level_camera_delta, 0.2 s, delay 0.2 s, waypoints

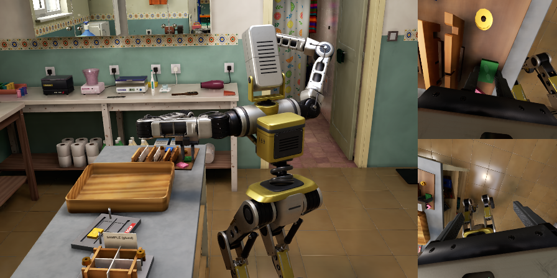R 260 467 2070, 0 100 0, 90 0 44, 110. L -125 806 1901, 0 100 0, 100 0 -8, 34. Base. Camera 831, -1 35 94, 100 3 0

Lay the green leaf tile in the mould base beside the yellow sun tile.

R500500500 L500453500500500500494 B500500500
